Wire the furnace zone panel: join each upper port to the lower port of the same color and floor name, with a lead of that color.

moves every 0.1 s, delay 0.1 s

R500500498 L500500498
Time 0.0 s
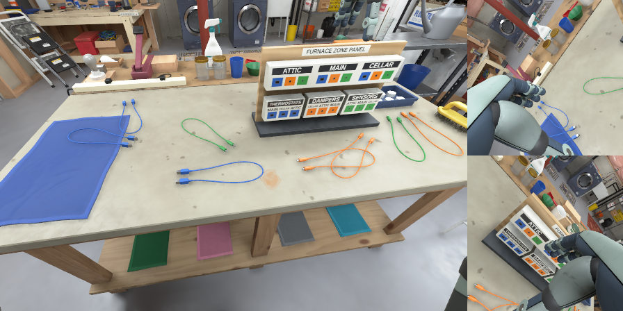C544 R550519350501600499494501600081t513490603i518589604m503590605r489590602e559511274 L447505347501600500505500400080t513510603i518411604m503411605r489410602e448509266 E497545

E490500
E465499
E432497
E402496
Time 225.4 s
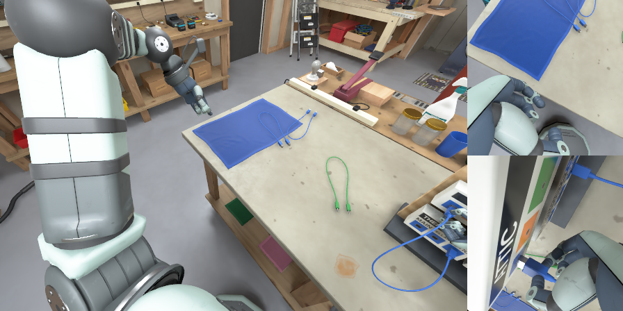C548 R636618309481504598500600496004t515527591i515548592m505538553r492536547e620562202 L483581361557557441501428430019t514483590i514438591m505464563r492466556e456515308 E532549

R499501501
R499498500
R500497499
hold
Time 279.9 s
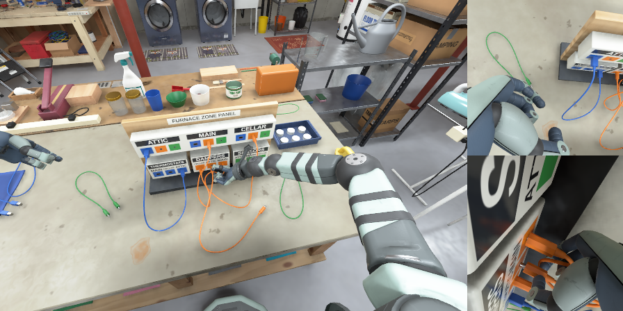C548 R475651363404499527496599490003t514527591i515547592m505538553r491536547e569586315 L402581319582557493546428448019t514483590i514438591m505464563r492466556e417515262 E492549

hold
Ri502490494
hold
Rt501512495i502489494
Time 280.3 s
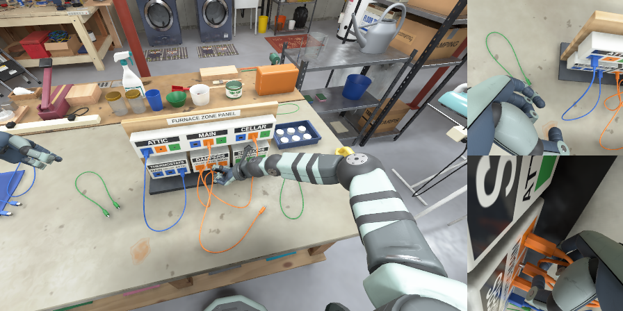C548 R475651363404499527496599490003t514527591i516547592m505538553r491536547e569586314 L402581319582557493546428448019t514483590i514438591m505464563r492466556e417515261 E492549

R500500502499498500500t502517491i503484489
R500500505499496500500t503521487i504481485
R500499506499497500500
R500498506498499500500t504521487i504480485
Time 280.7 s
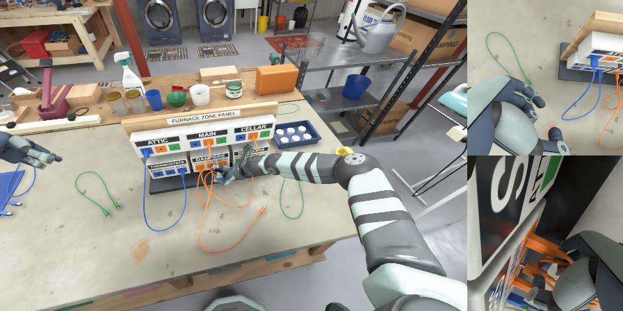C548 R475651364403499524496599489003t514527591i516547593m505538553r491536547e568586315 L402581319582557493546428448019t514483590i514438591m505464563r492466556e417515262 E492549

R500498506498499500500
R500498507498500500500
R501498507498500499500
R500498507498500499500
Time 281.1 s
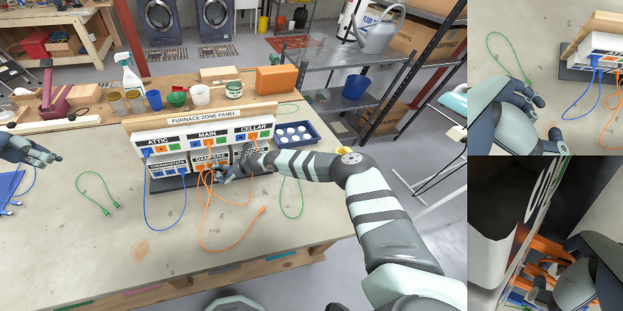C548 R475651365403500522497599486002t513528590i516547593m505538553r491536547e566586316 L402581319582557493546428448019t514483590i514438591m505464563r492466556e417515262 E492549

R500498507
R500498507499500500500
R500498508
R499497508
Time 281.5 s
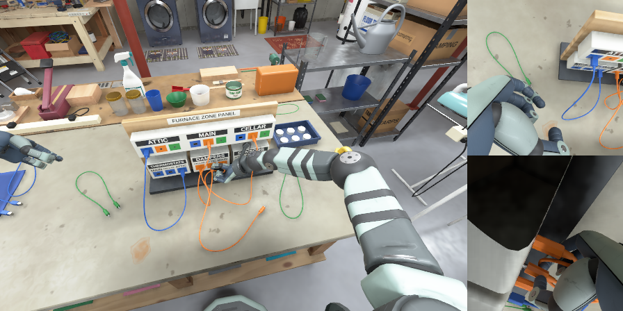C548 R475651365402502522498598483002t512528590i515547593m505538553r491536547e565586316 L402581320582557493546428448019t514483590i514438591m505464563r492466556e417515263 E492549

R500497507
R501497507
R501498508
hold
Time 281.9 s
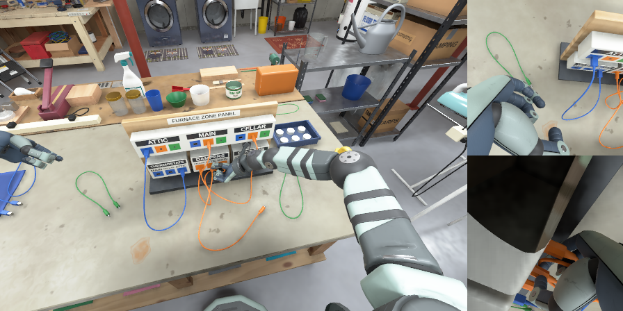C548 R475650366402502522498598482002t512528590i515547593m505538553r491536547e565586316 L402581320582557493546428448019t514483590i514438591m505464563r492466556e417515263 E492549

R501499506
R501499506
hold
hold
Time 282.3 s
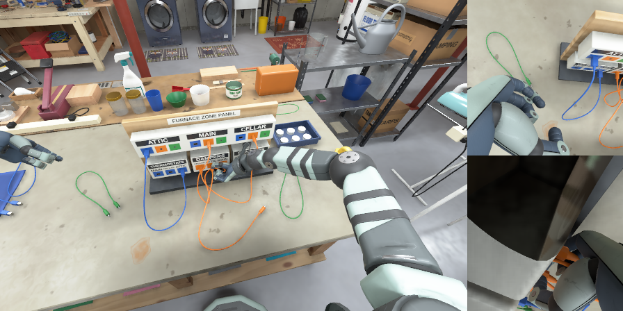C548 R475650366402502522498598483002t512528590i515547593m505538553r491536547e565586316 L402581319582557493546428448019t514483590i514438591m505464563r492466556e417515262 E492549

hold
R501499501
R502499502
R502499501
R502499500
R502499500t504515492i503486489m500499502r500500501
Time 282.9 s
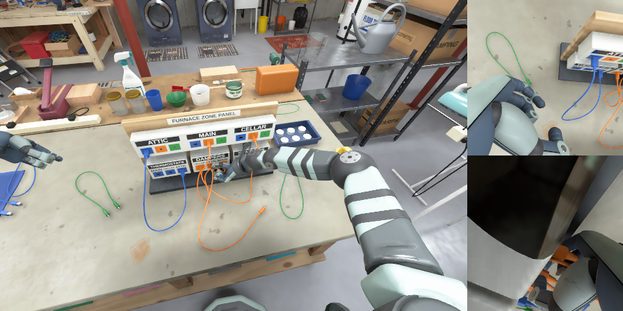C548 R475650365403502522498598483002t512528590i516547593m505538553r491536547e566586316 L402581319582557493546428448019t514483590i514438591m505464563r492466556e417515262 E492549

Rt502504498i500499496m500498506r500499504
Rt502495501i499508499m500500506r500498508
Rt502493501i499510499m500500508
Rt502492501i499509500m500500507
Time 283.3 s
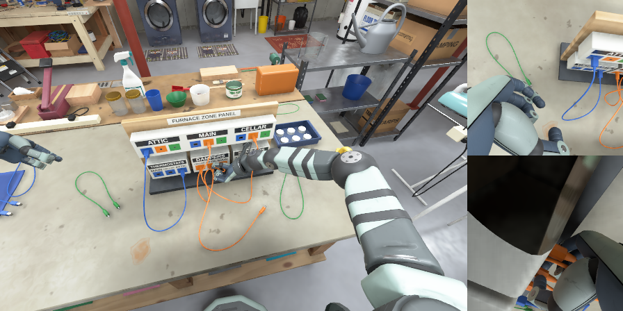C548 R475650365403502522498599483003t513528590i515550591m505537557r492534551e566585315 L402581319582557493546428448019t514483590i514438591m505464563r492466556e417515261 E492549

Rt500497500i499504500
Ri499500500m500500503
R501499498i500499500m500500499
R502499496
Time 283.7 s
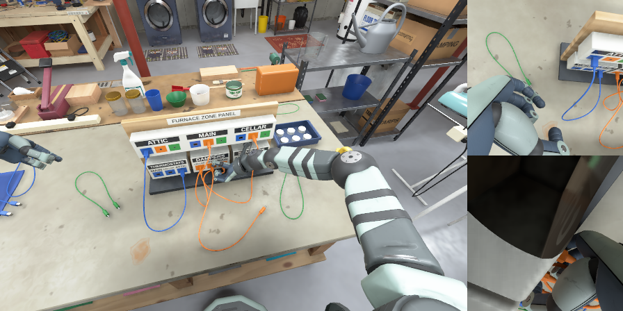C548 R475650365403502522498599483013t514522591i514558592m505537564r491534555e566585315 L402581319582557493546428448019t514483590i514438591m505464563r492466556e417515261 E492549

R504499494
R508499489
R511498484
R511495476
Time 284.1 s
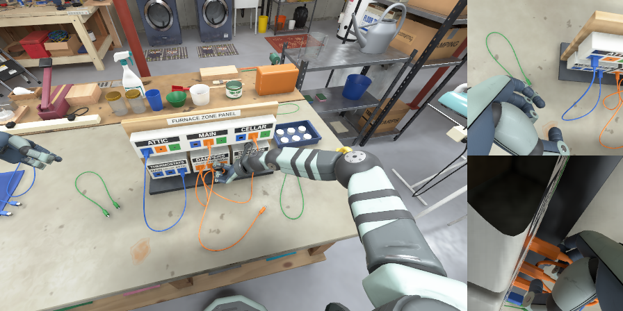C548 R477650363403502522498599483013t514522591i514557591m505537563r491534555e569585315 L402581319582557493546428448019t514483590i514438591m505464563r492466556e417515261 E492549

R509493469
R505490462
R500487457
R499485459500500498500
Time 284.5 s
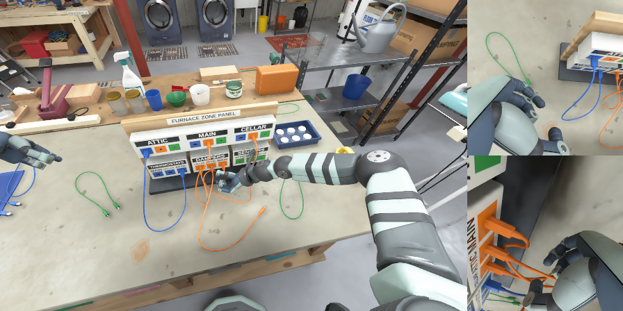C548 R480647350403501522498599483013t514522591i514557591m505537563r491534555e578581312 L402581319582557493546428448019t514483590i514438591m505464563r492466556e417515261 E492549

R502487464498500496500t500498500i500502500
R511490474496501493500t499495500i499505500
R521493484495502490500
R529496494494502487500
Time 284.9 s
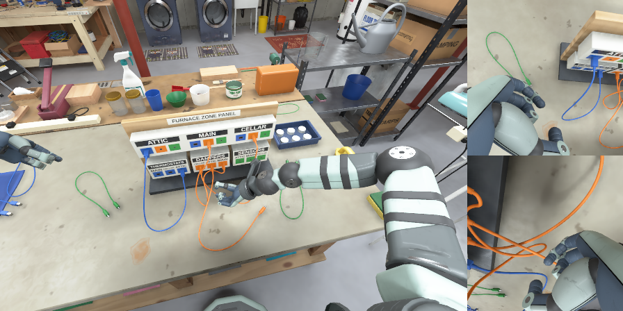C548 R483642335403508523504598480016t514520591i514559592m505537563r491534555e585575310 L402581319582557493546428448019t514483590i514438591m505464563r492466556e417515261 E492549

R536499501492502485500
R538500503492503484500
R538500504492504484500
R538500503493504484500
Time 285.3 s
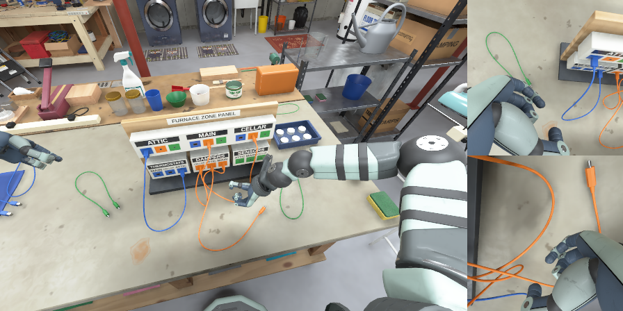C548 R497643335409532525524592470020t513517591i514562592m505537563r491534555e588566307 L402581319582557493546428448019t514483590i514438591m505464563r492466556e417515261 E492549

R537500503494504483500
R536500503494505483500e495487500
R536500503494505483500e494490501
R536501504495505483500e492490502
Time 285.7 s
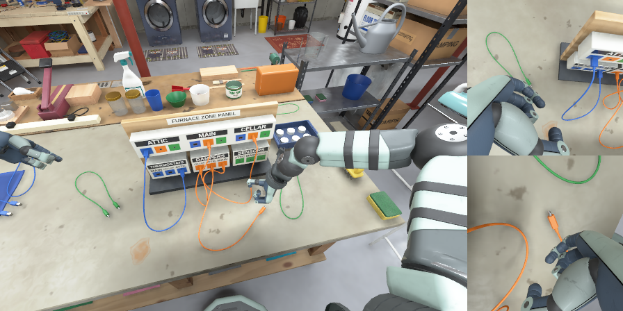C548 R514644337422556527544580459020t513517591i514562592m505537563r491534555e588558306 L402581319582557493546428448019t514483590i514438591m505464563r492466556e417515261 E492549

R536501503496505483500e490488502
R535501503497506483500
R535501503497506483500
R535501503497506483500
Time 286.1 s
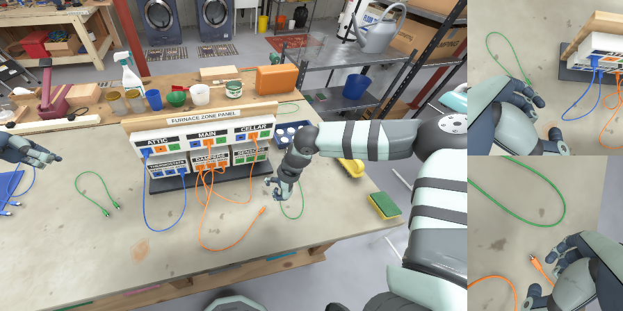C548 R531645339441576528559564450020t513517591i514562592m505537563r491534555e585553306 L402581319582557493546428448019t514483590i514438591m505464563r492466556e417515261 E492549

R535501503498507483500
R534502503499507483500
R534502503499507483500
R534502503499507483500
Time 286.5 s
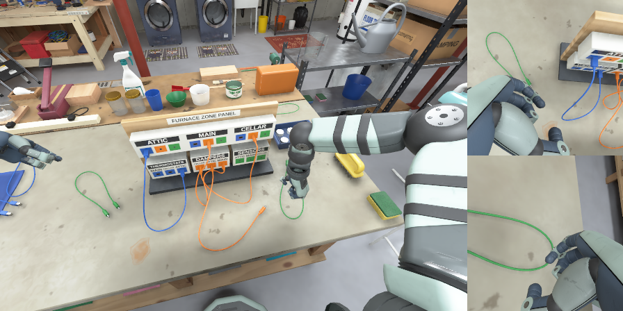C548 R547646341466589530567546442020t513517591i514562592m505537563r491534555e580550308 L402581319582557493546428448019t514483590i514438591m505464563r492466556e417515261 E492549

R534502502500507483500e479497507
R534502502500507483500e476496507
R533502503501507483500e474500508
R533503503501507483500e475505508
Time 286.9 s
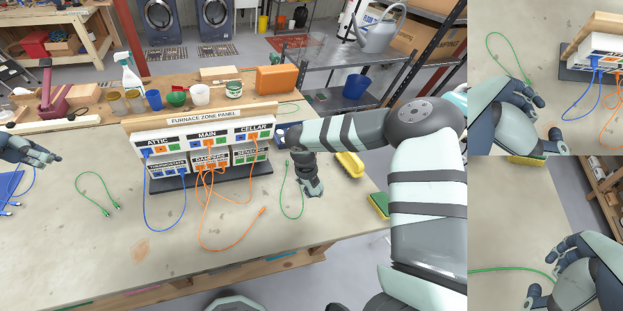C548 R563648343493594532570527434020t513517591i514562592m505537563r491534555e572549310 L402581319582557493546428448019t514483590i514438591m505464563r492466556e417515261 E492549

R533503503501507483500e474508508
R533503503502507483500e477514509
R532503503503507484500e478515508
R529503502502507485500e478517507
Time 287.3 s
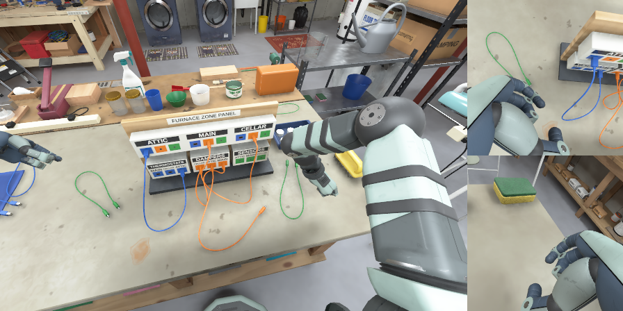C548 R579649346521592534568511427020t513517591i514562592m505537563r491534555e562552314 L402581319582557493546428448019t514483590i514438591m505464563r492466556e417515261 E492549

R524502501502505487500e483518506
R518501501501504491500
R512501500501503495500
R506500499501501497500
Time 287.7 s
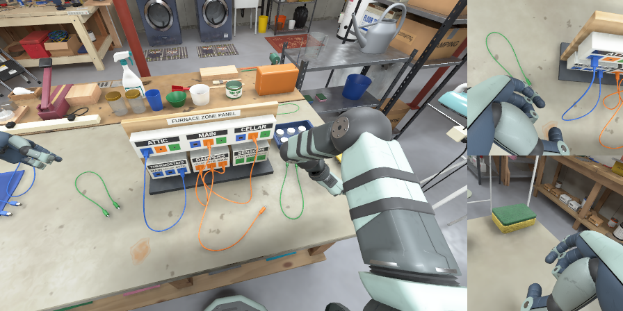C548 R590650347541585533562501422020t513517591i514562592m505537563r491534555e555558316 L402581319582557493546428448019t514483590i514438591m505464563r492466556e417515261 E492549

hold
hold
hold
hold
hold
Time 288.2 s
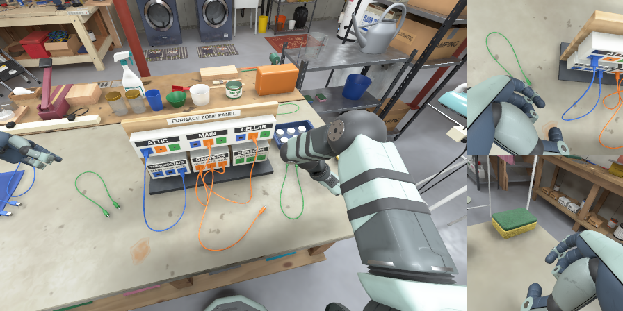C548 R591650347543584534561500421020t513517591i514562592m505537563r491534555e555560316 L402581319582557493546428448019t514483590i514438591m505464563r492466556e417515261 E492549

R500501498
hold
hold
hold
B499503502
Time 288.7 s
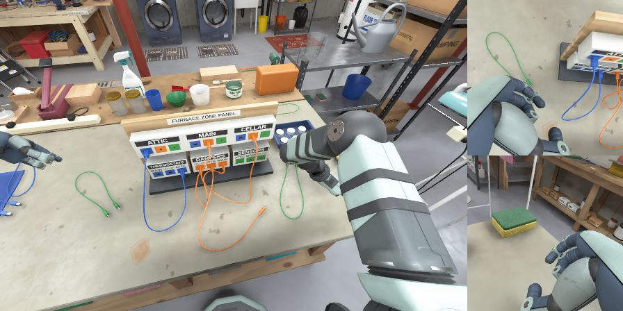C548 R591650347543584534562500421020t513517591i514562592m505537563r491534555e555560316 L402581319582557493546428448019t514483590i514438591m505464563r492466556e417515261 E492549

B495512507
B489524515
B484536522
B480545528
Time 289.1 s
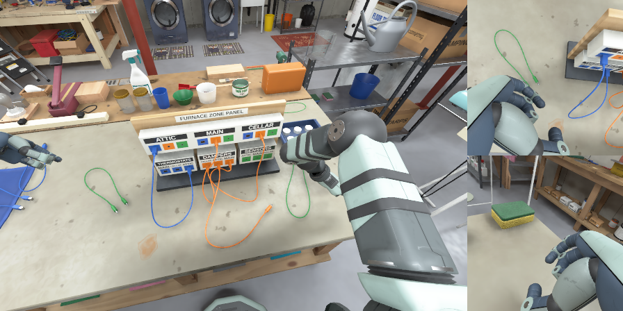C549 R590651346543584533562500421020t513517591i514562592m505537563r491534555e555559315 L402581318581558492546428448019t514483590i514438591m505464563r492466556e417514261 E492549

B477551532
B476554534
B476553533
R504501500 B478549530
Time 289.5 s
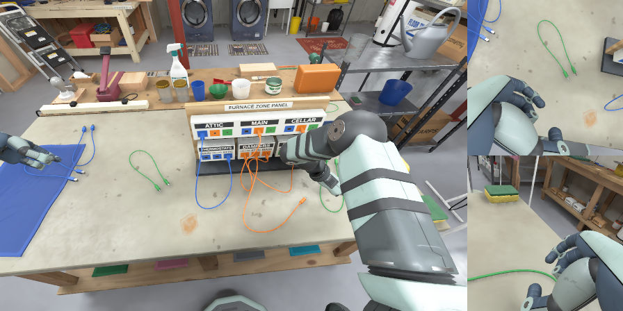C548 R592650347543583534562500421020t513517591i514562592m505537563r491534555e560559317 L403581319582557493546428448019t514483590i514438591m505464563r492466556e422515264 E492549

B481541526
B485532521
B490522514
hold
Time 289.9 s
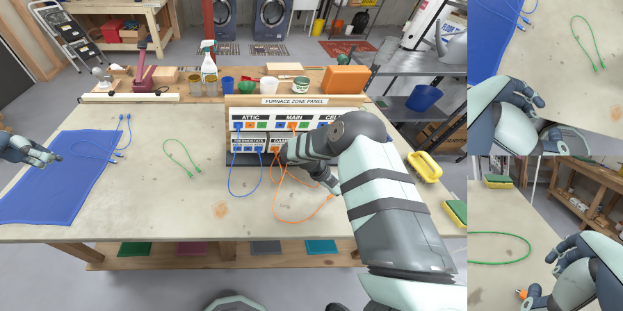C548 R592650348544583534561500421020t513517591i514562592m505537563r491534555e559560318 L403582319582557493545428448019t514483590i514438591m505464563r492466556e421515263 E492549

hold
hold
hold
R498497497500500500500
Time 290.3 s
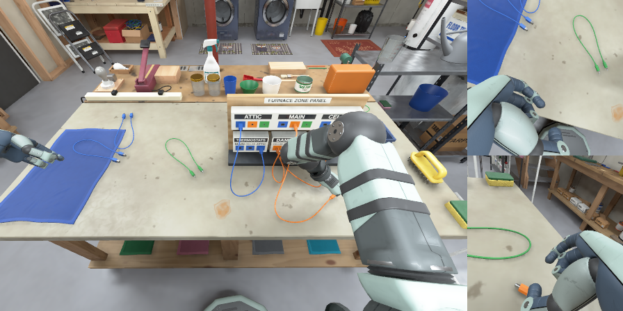C548 R591651347543584533561500421020t513517591i514562592m505537563r491534555e554560315 L403581319581558492546428448019t514483590i514438591m505464563r492466556e417515261 E492549

hold
hold
R500500499
hold
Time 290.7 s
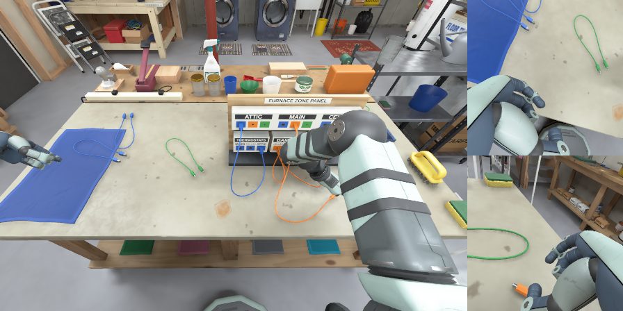C548 R592650347543584534561500421020t513517591i514562592m505537563r491534555e556560317 L402581319582557493546428448019t514483590i514438591m505464563r492466556e418515262 E492549

hold
R500504499 Le498507498
R498508497e493509501
R497513497e489511502
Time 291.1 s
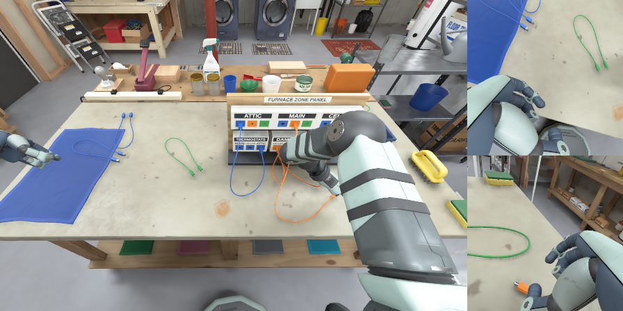C548 R591650347543584533561500421020t513517591i514562592m505537563r491534555e554559316 L402580319582557492546428448019t514483590i514438591m505464563r492466556e417514261 E492549

R498517498e490516503
R499520498
R500519499500501501500
R500514499
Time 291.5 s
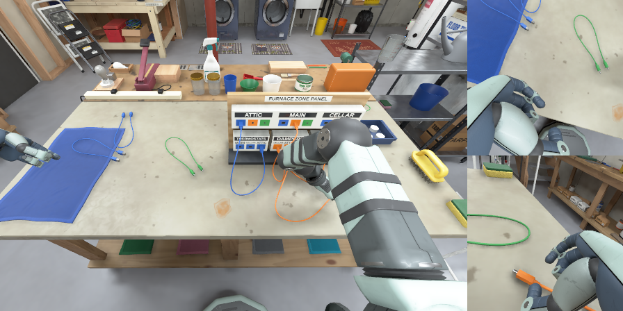C548 R590658346543584533561500421020t513517591i514562592m505537563r491534555e552564317 L402579319582557493546428448019t514483590i514438591m505464563r492466556e417514260 E492549

R500508499
hold
R501500498
hold
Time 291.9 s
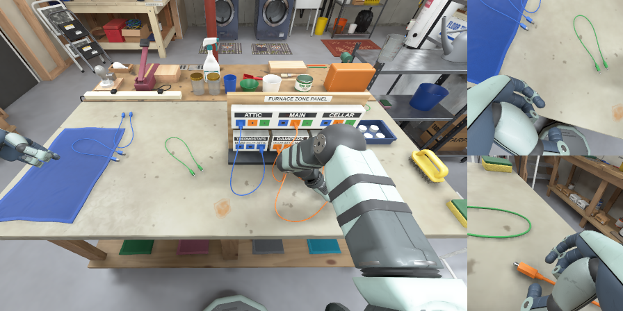C548 R590661347543584533561500421020t513517591i514562592m505537563r491534555e551568317 L402579319582557493546428448019t514483590i514438591m505464563r492466556e417514260 E492549

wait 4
R501499499
hold
hold
Rt500502500i500498500
R501500499t500502499
R502501499t501505499i501495499m500500498r500500499
R503502499t500501500i500499500m500500499r500500501
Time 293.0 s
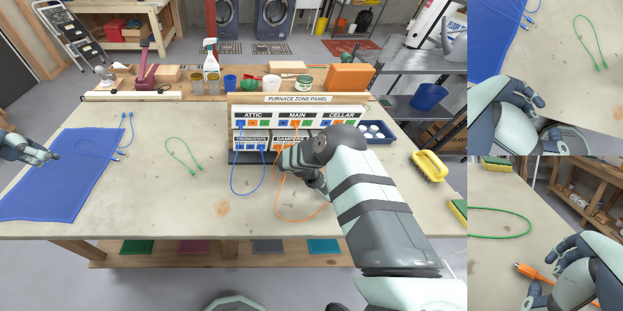C548 R590661347543584533561500421018t513518591i514561592m505537563r491534555e551568317 L402579319582557493546428448019t514483590i514438591m505464563r492466556e417514260 E492549

R504503498500499499500t501503499i501497499r500500499
R505503498t500499500i500501500m500500501r500500501
R505503498
R505502499
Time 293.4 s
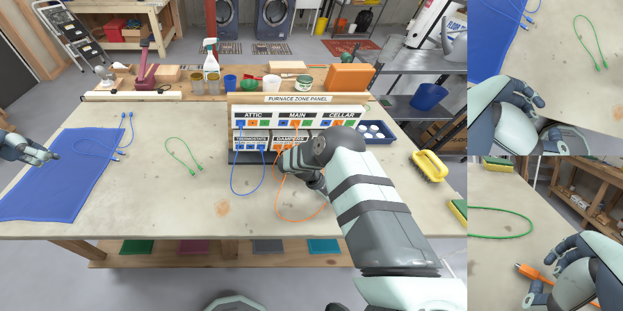C548 R591662346543584533561499421014t514521590i514558591m505537562r491534555e552570317 L402579319582557493546428448019t514483590i514438591m505464563r492466556e417514260 E492549

R504502499
R504503498
R504503498501499500500
R502504499
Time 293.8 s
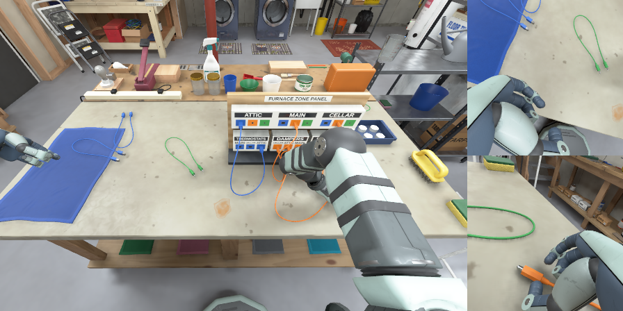C548 R593664346543584533561499421016t514520590i514559591m505537562r491534556e552571317 L402579319582557493546428448019t514483590i514438591m505464563r492466556e417514260 E492549

R501504499
R500504499
R500504499
R500505499
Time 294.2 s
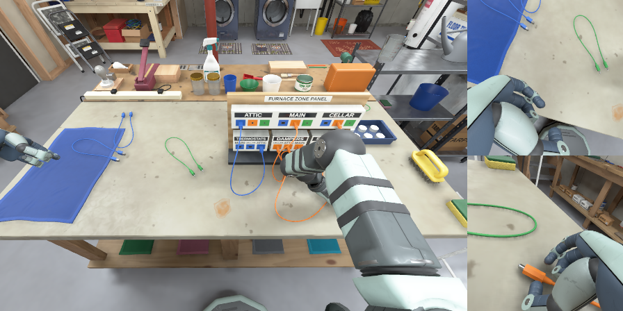C548 R594665346543584534562500422016t514520590i514559591m505537562r491534556e553572317 L402579319582557493546428448019t514483590i514438591m505464563r492466556e417514260 E492549

R501505499
R501503499
R501502499
hold
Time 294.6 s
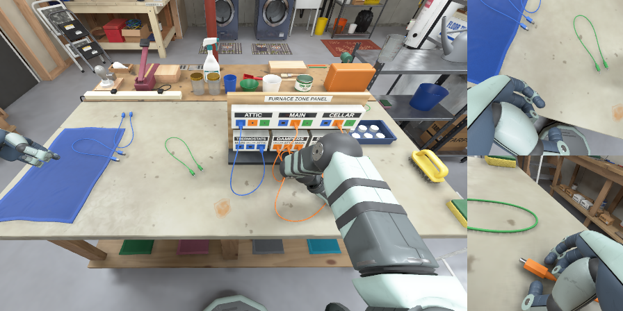C548 R594668346543584534562500422016t514520590i514559591m505537562r491534556e552574317 L402579319582557493546428448019t514483590i514438591m505464563r492466556e417514260 E492549

hold
Rt500501500i500499500
Rt500505500i500496500
hold
Rt501504500i501496500
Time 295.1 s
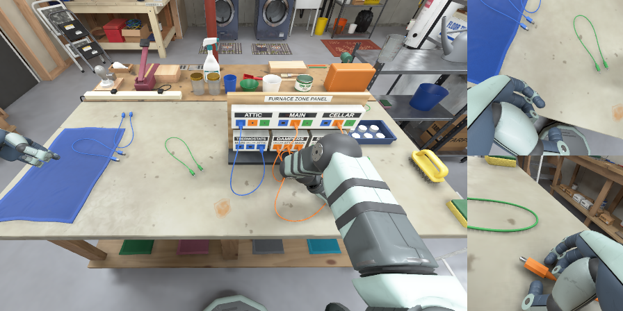C548 R594668346543584534562500422014t514521590i514558591m505537562r491534556e552575317 L402579319582557493546428448019t514483590i514438591m505464563r492466556e417514260 E492549

Ri501496500
Ri500496500
Rt500502500i500496500
Rt500503500i500496500
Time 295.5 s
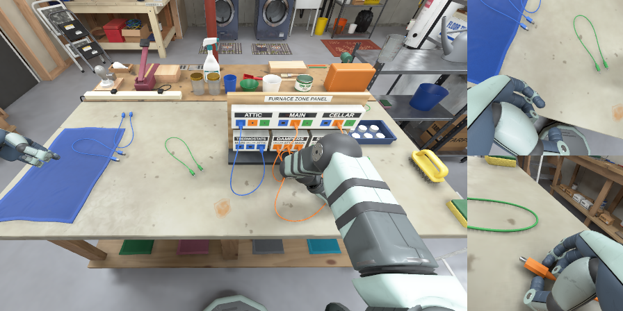C548 R594668346543584534562500422008t515525590i515553591m505537562r491534556e552575317 L402579319582557493546428448019t514483590i514438591m505464563r492466556e417514260 E492549

Rt500503500i501496500
Rt500503500i501495500
Rt500499500i500499500
Rt500504498i500495498m500500499r500500498
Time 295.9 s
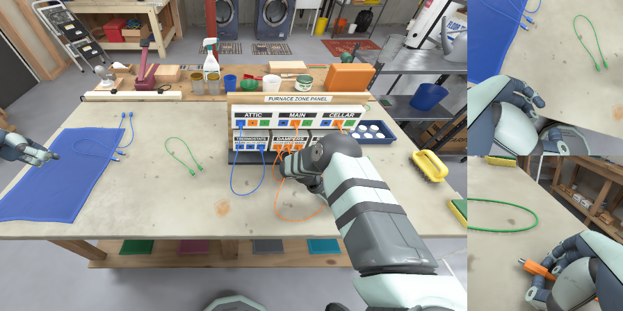C548 R594668346543584534562500422004t515527591i516549592m505537562r491534556e552575317 L402579319582557493546428448019t514483590i514438591m505464563r492466556e417514260 E492549

Rt501509496i502491495m500500497
Rt501510495i502490494r500500497
Rt501510496m500500497
Rm500500497r500500498
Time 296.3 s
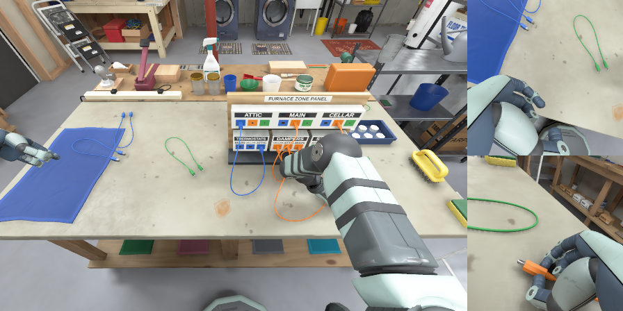C548 R594668346543584534562500422002t515528590i516548591m505537560r491534554e552575317 L402579319582557493546428448019t514483590i514438591m505464563r492466556e417514260 E492549

Ri502491496r500500498
Rm500500497r500500498
hold
Rt501511495m500500498r500500498
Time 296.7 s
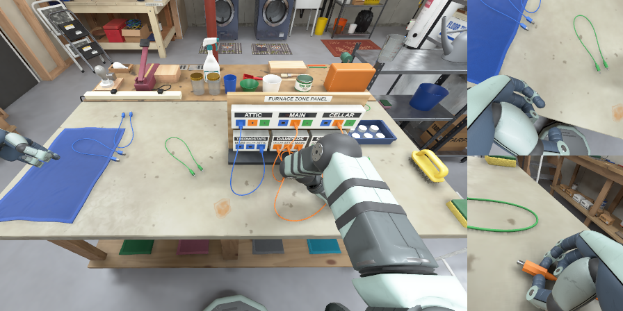C548 R594668346543584534562500422002t514528590i517547591m505537557r491534551e552575317 L402579319582557493546428448019t514483590i514438591m505464563r492466556e417514260 E492549

Ri500490495m500500498r500501498
hold
hold
R500498498m500501499r500501498
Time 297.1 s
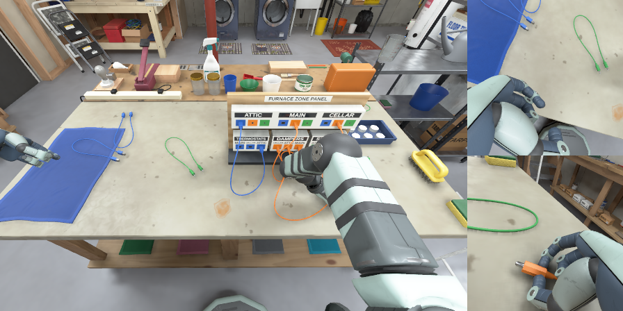C548 R594668346543584534562500422002t514528591i519547592m505537554r491535549e552575317 L402579319582557493546428448019t514483590i514438591m505464563r492466556e417514260 E492549

R500495498
R501493499
R501494499
R501494499
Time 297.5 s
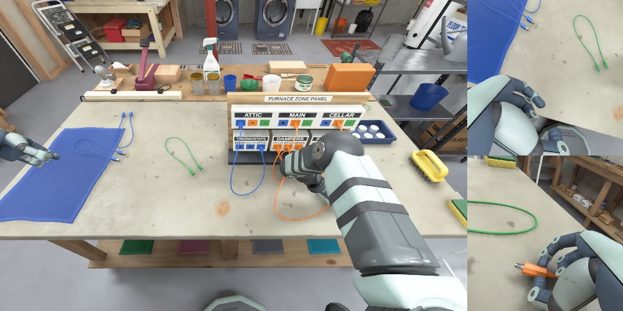C548 R594666346543584534562500422002t513528591i519547592m505538553r491536547e553573317 L402579319582557493546428448019t514483590i514438591m505464563r492466556e417514260 E492549

R500494499
R500494499
R500494499
R501494499
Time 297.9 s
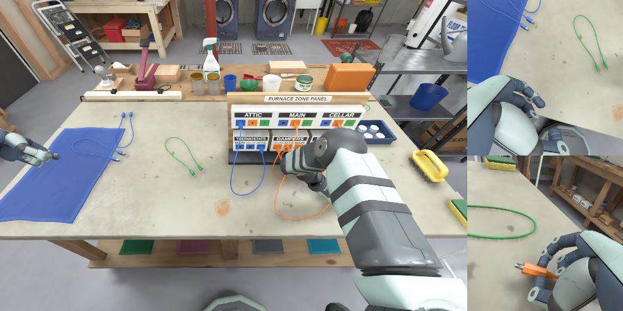C548 R594664346543584534562500422002t513528591i519547592m505538553r491536547e553571317 L402579319582557493546428448019t514483590i514438591m505464563r492466556e417514260 E492549

R501494499
R501493499
R501494498
R500496498
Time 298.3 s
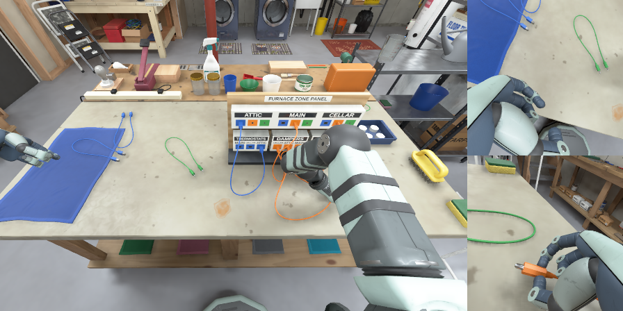C548 R594661346543584534562500422002t513528591i519547592m505538553r491536547e553568317 L402579319582557493546428448019t514483590i514438591m505464563r492466556e417514260 E492549

hold
hold
R501500499
hold
R501498499
